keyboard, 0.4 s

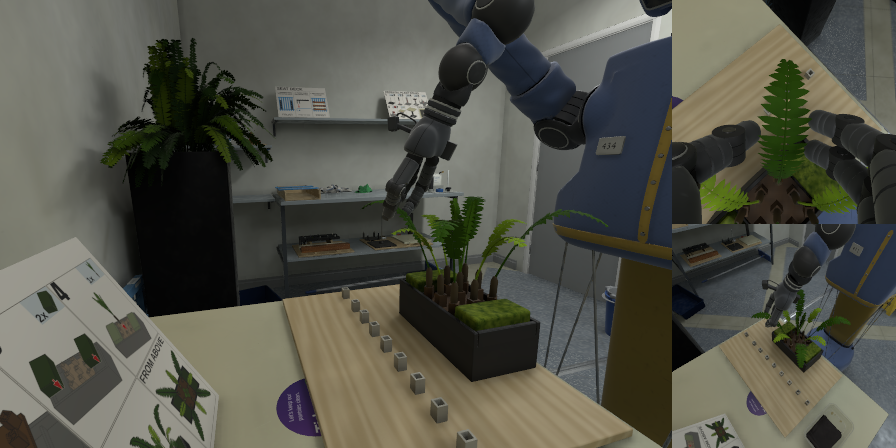R 118 91 654, -36 90 25, 50 -4 86, 41, tips 0 -33 177, 15 31 178, -15 30 178. Base. Camera 1132, 0 19 98, 100 2 0

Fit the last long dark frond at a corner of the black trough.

> z6 thumb 0 -12 2 index 0 10 2 middle 0 10 2
